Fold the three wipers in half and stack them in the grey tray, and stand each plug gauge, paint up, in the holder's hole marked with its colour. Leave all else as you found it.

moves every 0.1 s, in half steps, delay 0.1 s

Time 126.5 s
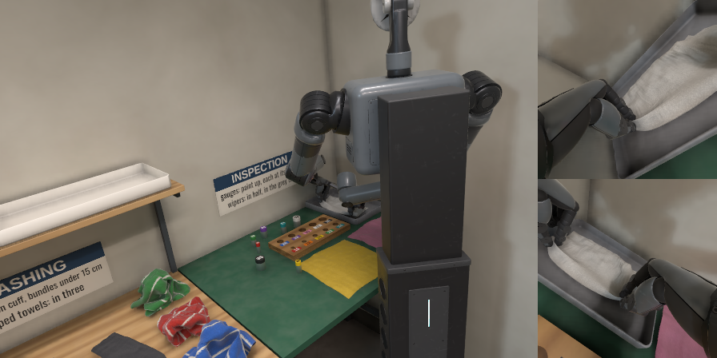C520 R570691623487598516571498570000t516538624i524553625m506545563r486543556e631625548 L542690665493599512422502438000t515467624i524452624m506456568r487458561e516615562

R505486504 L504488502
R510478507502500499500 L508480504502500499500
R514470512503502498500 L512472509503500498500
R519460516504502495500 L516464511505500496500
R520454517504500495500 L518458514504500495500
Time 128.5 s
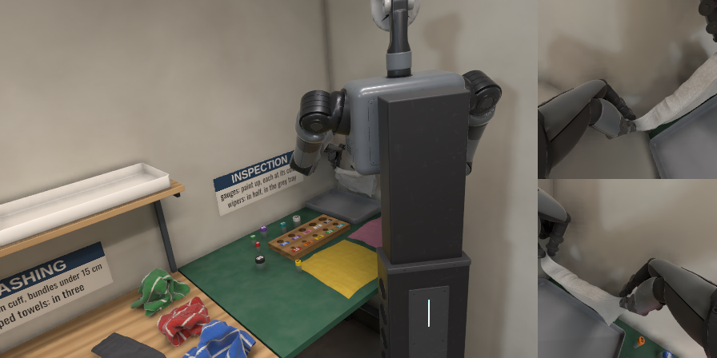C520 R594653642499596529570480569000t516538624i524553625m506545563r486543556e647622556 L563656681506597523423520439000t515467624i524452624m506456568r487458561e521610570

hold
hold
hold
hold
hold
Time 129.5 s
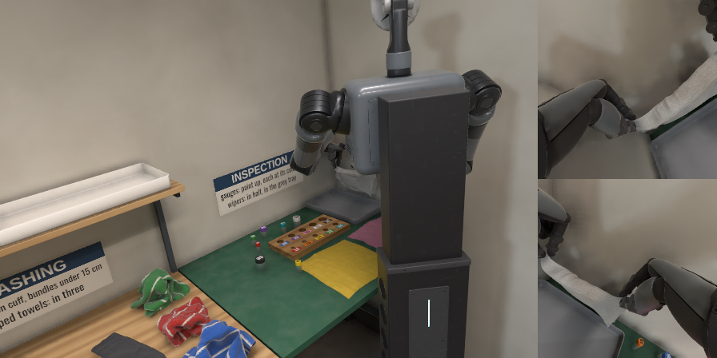C520 R594652643500596529570480569000t516538624i524553625m506545563r486543556e648621557 L563655681507597524423520439000t515467624i524452624m506456568r487458561e521609570

R500514500 L500518500499500498500
R499522498502502499500 L498524501
R494528495 L496530498
R491530492500500500500 L494534495
R482526486 L486532488
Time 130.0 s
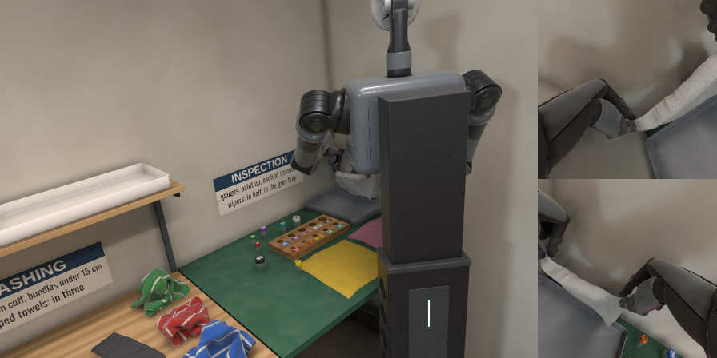C520 R593658642500596529570479568000t516538624i524553625m506545563r486543556e647622556 L563662681507597523424520439000t515467624i524452624m506456568r487458561e522609571

R474522479497500502500 L480522483498500501500
R470520477496500505500 L476520481498500504500
R472520476496500505500 L476522481496500505500
R473522478495500504500 L477524482496500505500
R474524479495500504500 L480524483496500505500
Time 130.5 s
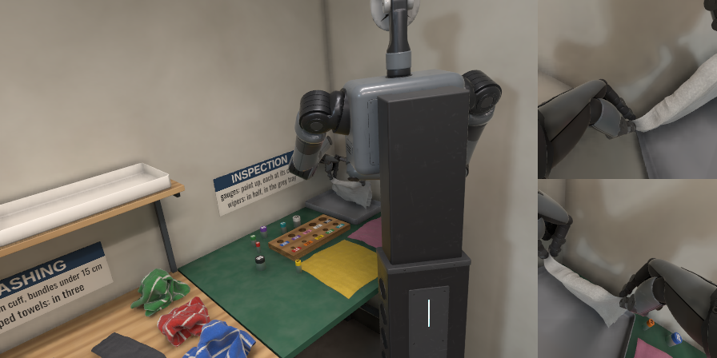C520 R586664637497596527571483569000t516538624i524553625m506545563r486543556e643624553 L557668676505598521423517438000t515467624i524452624m506456568r487458561e520612567

R476528481495500504500 L480524483496500505500
R477530482498500504500e490502497 L481526484495500504500
R480530483498500504500 L481528484495500504500
R480530483495500504500 L482528486
R480530483495500504500 L482526486498500504500
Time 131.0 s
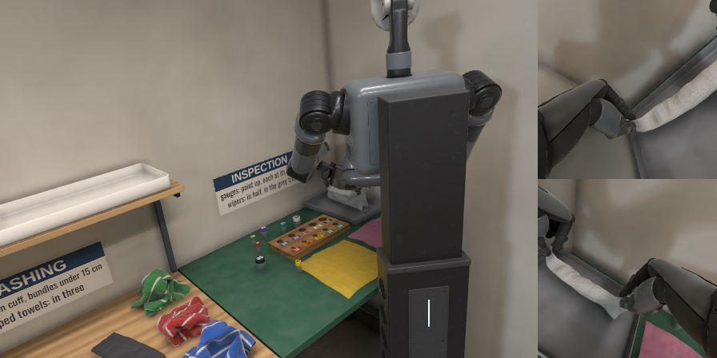C520 R580672632494597523571488569000t516538624i524553625m506545563r486543556e639624552 L552675672501598518423512438000t515467624i524452624m506456568r487458561e518614565

R480530483498500504500 L481526484496500505500
R478530481498500504500 L480528483
R477530482495498504500 L480530483497500502500
R478532481495500504500 L481528484498500504500
R477530482496500505500 L482526486496500505500
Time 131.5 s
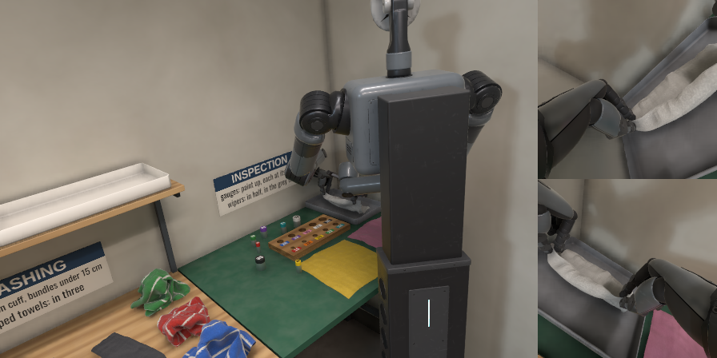C520 R574680627491598520571492570000t516538624i524553625m506545563r486543556e635625549 L546683667498599515422508438000t515467624i524452624m506456568r487458561e516615562

R480530483496500505500 L482524486496500505500
R481528484495500504500 L482520486496500505500
R482526486495500504500e490496503 L486518488496500505500
R486522488496500505500e497496510 L490514490496500505500
R490514493e502496509 L494508495
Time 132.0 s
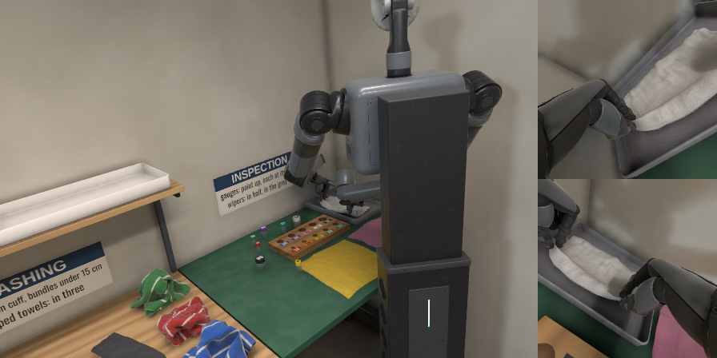C520 R569688622487598516572498570000t516538624i524553625m506545563r486543556e630625548 L542689664493599512422502438000t515467624i524452624m506456568r487458561e515616561

R495510496497500502500e502496509 L498504497497500502500
R499504498 L499502498
hold
hold
hold
R500498500500498500500t501507497i499493497m500500501r500500501 L500498500t502492498i500503499m500500501r500501501
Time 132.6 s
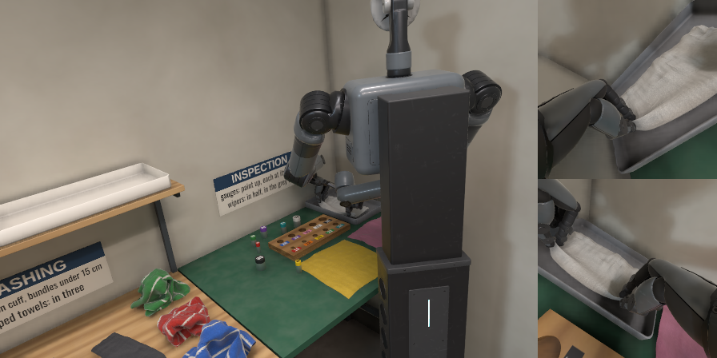C520 R567690622486598515572500570000t516538624i524553625m506545563r486543556e631624550 L541690663491599510422500438000t515467624i524452624m506456568r487458561e515616561

R500498497t501500499i500500499m500499505r500499504 L499498498t501497499i500495501m500500503r500501503
R500496497t501492500i501509500m500500506r500498508 L498498497t501503499i501486502m500500506r500501505
Rt501489500i501512500m500498508r500500507 L498498497t501506499i501483501m500500506
R500494500i501512500m500499508r500500506 L496496498i501484500r500500503
R500494500m500500505r500499504 L496494498i501492499
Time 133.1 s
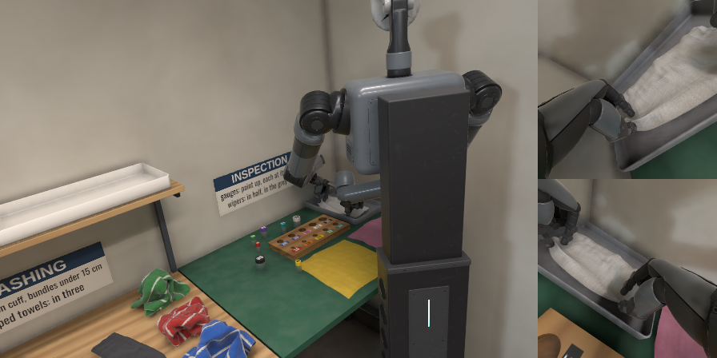C520 R568689621486598515571500570005t517531623i525561625m506544571r487541564e631625549 L540689663491599511422500438006t516470623i525439626m506456574r487460566e515616561

R500494500i500502500 L498492497i500498499
R500492500r500499501 L498492497i500501500
R500486500 L498488497
R499480498 L498480497
R498472497 L496470498
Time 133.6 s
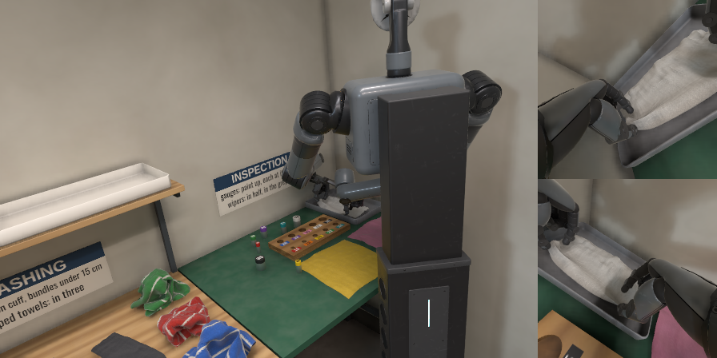C520 R567687621485598515571500570011t517527623i525565625m506544575r487540567e632625549 L540687662492599511422500438011t516473623i525435625m506456575r487459567e513617559

R498466497 L495462496
R496460495 L494458495
R496458495 L492458493
R495466496 L494464495
R495476496 L498474497
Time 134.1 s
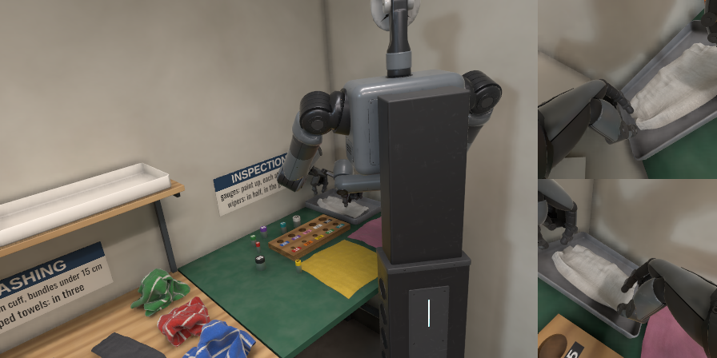C520 R567677620485598515571500570011t517527623i525565625m506544575r487540567e633625549 L538676661491599511422500437011t516473623i525435625m506456575r487459567e509617556

L499486498
R500496500
hold
hold
R500500497500496500500t500497500i500503500 L497500492500498500500t500502500i500497499
R498500494499494498500e509500506 L492500483502494499500t500503500
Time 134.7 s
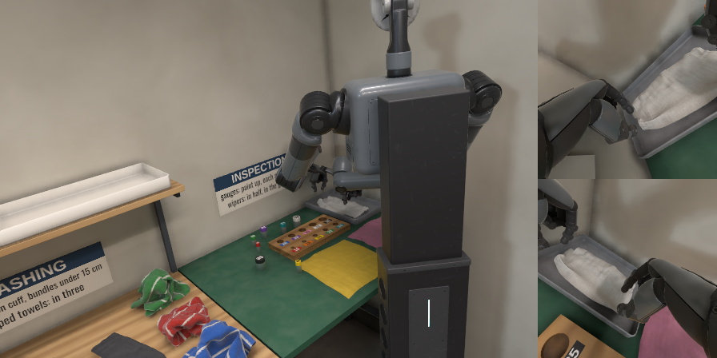C520 R566674620485598515571500570011t517527623i525565625m506544575r487540567e632625549 L538674661491599511422500437011t516473623i525435625m506456575r487459567e508617556

R496500488500490497500e512500503 L486500468502488499500i500497500
R495500484500484497500e516502498 L480500457499484498500
R496498478499480496500e520502497 L475500444498478497500
R495498474498478497500 L471500434498474497500
R492500473498476497500 L467500430499472498500e498528414
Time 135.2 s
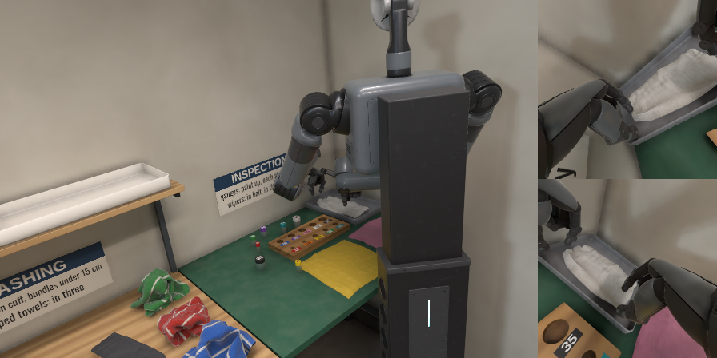C520 R565674617486598513562499578015t517524623i525568625m506544575r487540567e636625549 L533674651492599509430501428015t516476623i525431625m506456575r487459567e504622544

R492500473499474496500 L467500430499472498500
R492498473498474494500 L469500429498472497500
R492498473496474495500 L469500429498472497500
R494500475498474497500 L466502428498472497500
R494500475499476496500 L467502430498472497500
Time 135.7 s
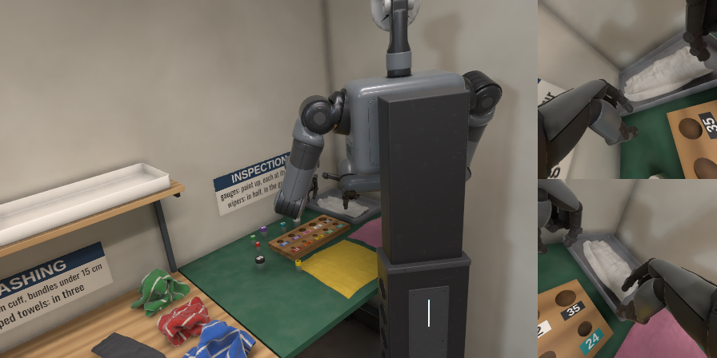C520 R563674609488599507542498591016t517524623i525568625m506544575r487540567e642626549 L525674632492600506452502413015t516476623i525431625m506456575r487459567e504627521

R492498473499476496500 L467500430498470497500
R492498473498474497500 L469500429499470498500
R494500475496474495500 L467500430499472498500
R492500473498474494500e517494510 L467502430498472497500
R492498473499476496500e518492511 L467502430498472497500
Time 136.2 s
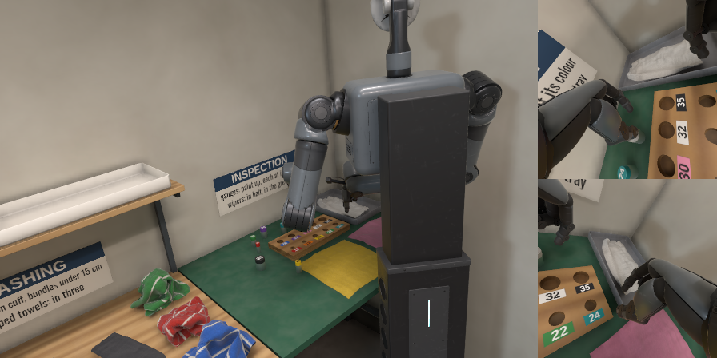C520 R561674602491600503520499598016t517524623i525568625m506544575r487540567e647626549 L516674612494600503477502403015t516476623i525431625m506456575r487459567e510627499

R494498475498476497500 L469502433498474497500
R494500479498478497500 L473500440499476498500
R495500484498482497500 L475500451499480498500
R496500488499488498500 L485500466499486498500e509488468
R498500491500492500500 L489502478499492498500e503490480
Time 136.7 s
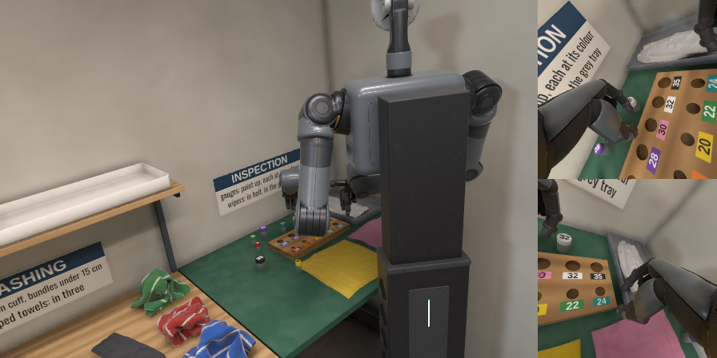C520 R559674596494600500499500600016t517524623i525568625m506544575r487540567e651624551 L508674595496600501500501400015t516476623i525431625m506456575r487459567e518623483

R499500496 Le503496490
L499500498
hold
hold
R498500497499498498500 L501500492500496500500
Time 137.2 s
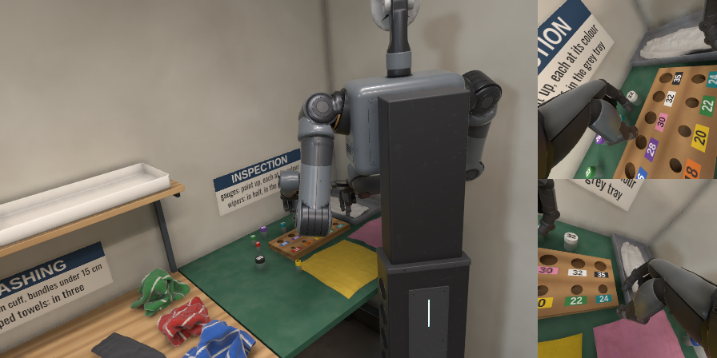C520 R559674595494600500495500600016t517524623i525568625m506544575r487540567e652624551 L506674593497600500504501400015t516476623i525432625m506456575r487459567e518622480

R497500492499496498500 L501500482500494500500
R494500485502492499500 L501500469500492500500e504484469
R492500479502488499500 L502500456500488500500e500474457
R490498473502482499500 L501500442500482500500e512466446
R486500468500480497500 L501500432500480500500e514456439
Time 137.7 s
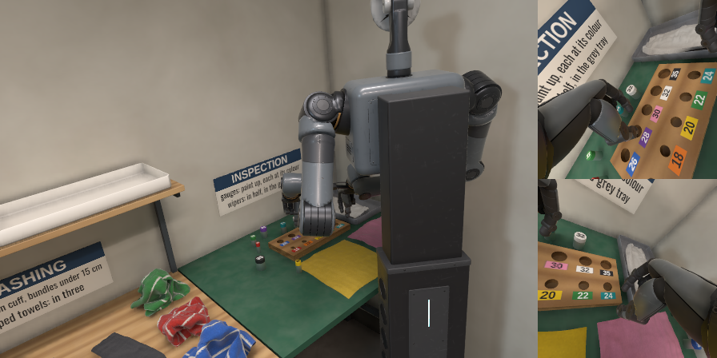C520 R558674591496600500488499599016t517524623i525568625m506544575r487540567e652624551 L507674585497600500512501401015t516476623i525431625m506456575r487459567e520619474

R485502466500480497500 L503500428499478498500e510448437
R485502466499478498500 L505502426500478497500e521446439
R486502465499478498500 L502504426500478497500e527446442
R486502465500478497500 L502504426500478500500e523442448
R486504465502478499500 L503504428499478498500e519440453
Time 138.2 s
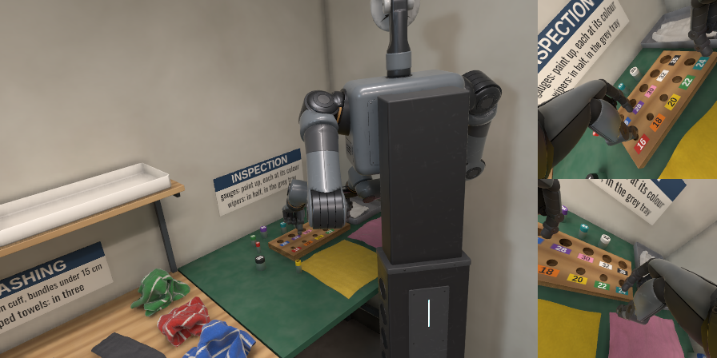C520 R554674582498600500468500595016t517524623i525568625m506544575r487540567e653623552 L507674565498600500532501405015t516476623i525432625m506456575r487459567e525606458

R486504468500480500500 L503506430499478498500e513442460
R489506476499484498500 L502508443499482498500e476446468
R492506483499488498500 L503508458499488498500e405446484
R492506486499488498500 L502508466499490498500e346440506
R492506486500488500500 L499508468502488499500e354444522
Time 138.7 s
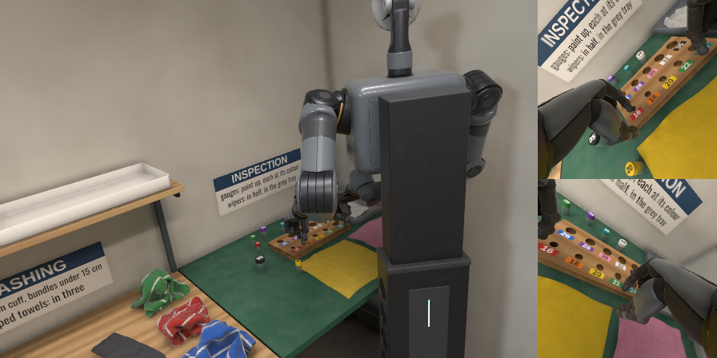C520 R551676575500600500454500589016t517524623i525568625m506544575r487540567e653623553 L509676550499600499546500411015t516476623i525432625m506456575r487459567e519590448

R491514484502488499500 L497516467502486499500e419464519
R495530484502484499500 L502530463500482497500e482490503
R499540486500484500500 L506540471499484498500e512512499
R501546494 L504544485500490500500e516526505
R499542498500496500500 L500540497500496500500e510526507
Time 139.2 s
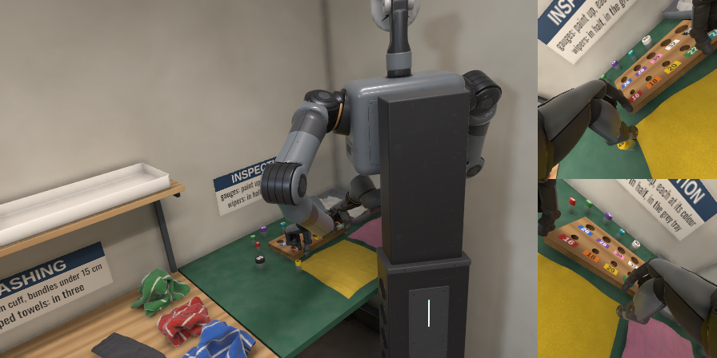C520 R549683571501600500443500582016t517524623i525568625m506544575r487540567e653623554 L509683541499600500557500418015t516476623i525432625m506456575r487459567e502583451

R497530500 L498530501
R498516501 L498518501
hold
R502500499
hold
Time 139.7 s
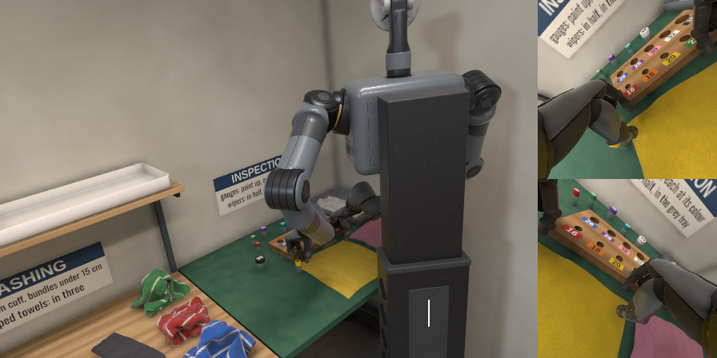C520 R549689571501600500442500581016t517524623i525568625m506544575r487540567e652623553 L509689541500600500558500419015t516476623i525432625m506456575r487459567e503588452

hold
R500506500498500501500 L499504498
R503510498 L502510496
R505512496 L505512496
R504514495 L503512498
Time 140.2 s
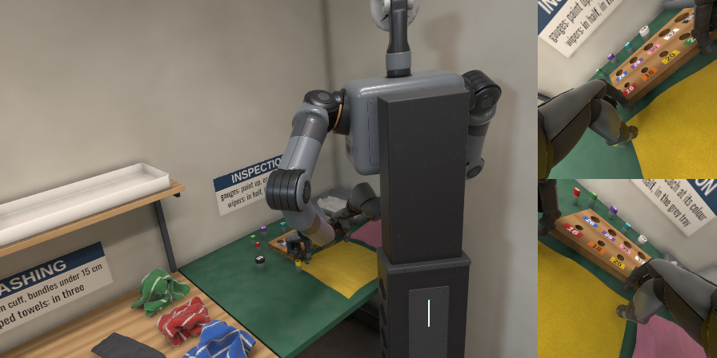C520 R549690571500600500442500581016t517524623i525568625m506544575r487540567e652623552 L509690541500600500558500419015t516476623i525432625m506456575r487459567e504588452

R500512497 L502512499
R500508500 L500510500
R500506500 L500506500
R500506500 L500504500
R500502500
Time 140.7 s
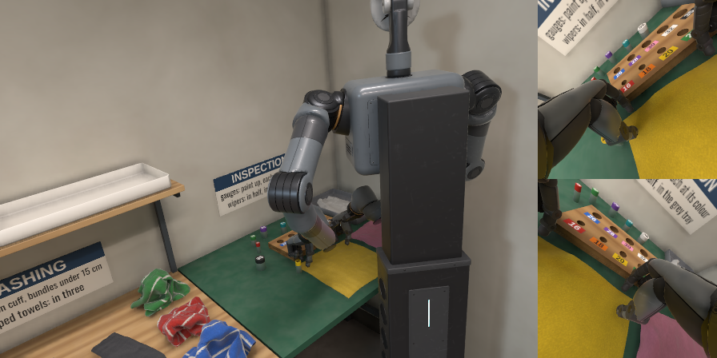C520 R550693570500600500442500581016t517524623i525568625m506544575r487540567e652624551 L509692541500600500558500419015t516476623i525432625m506456575r487459567e505590452

hold
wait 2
L500502500
R500502500
R500504500 L500504500
R500506500 L500504500
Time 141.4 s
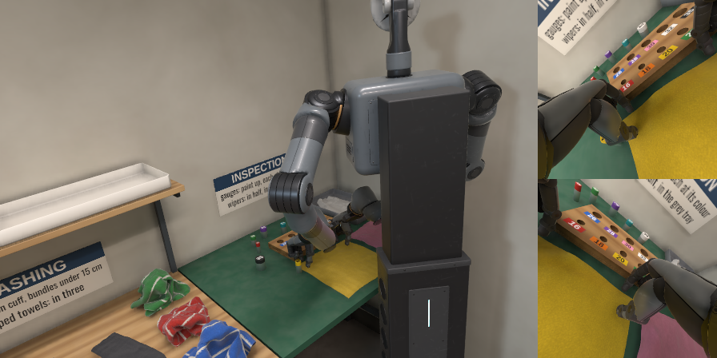C520 R550693571500600500442500581016t517524623i525568625m506544575r487540567e652624551 L509693541500600500558500419015t516476623i525432625m506456575r487459567e505590453

L500504500
R500504500
R500506500 L500504500t501500500
L500504500499500498500
R500504500 Lt501499500
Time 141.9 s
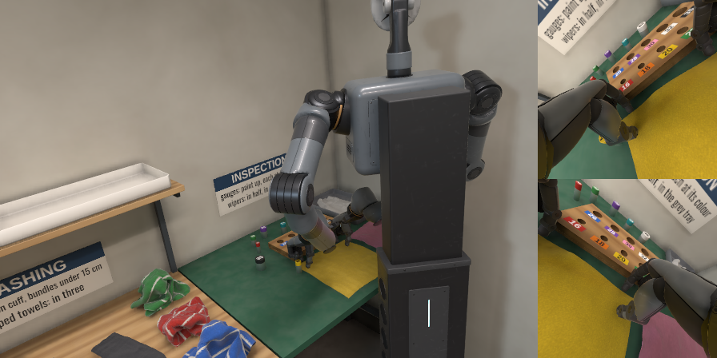C520 R550694571500600500442500581016t516524623i525568625m506544575r487540567e652624551 L509693541500600500558500419016t516476623i525432625m506456575r487459567e505591453

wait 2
L500502500500500500500
Rt501501501
Lt501499501i500501500
hold
R501504502499500498500
R501504502496500498500 L500504500
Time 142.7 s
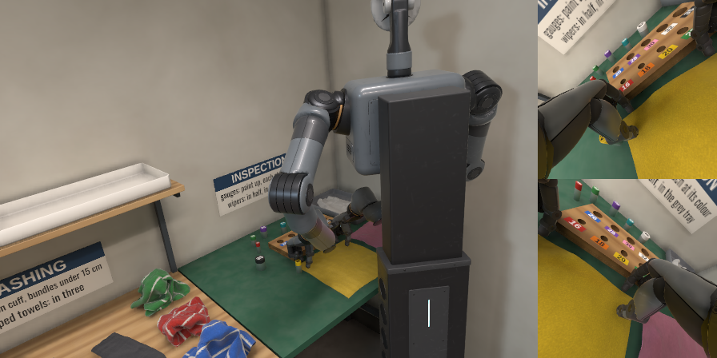C520 R550693571500600499442501581015t516525624i525568625m506544575r487540567e652624551 L509693541500600500558500419015t516476624i525432625m506456575r487459567e505590453

Rt501500500 Li500499500
R500502500t501500500 Lt501499500
L500502500
R500504500 Lt502499499
Rt501500499
hold
Lt501500500
Ri500501501
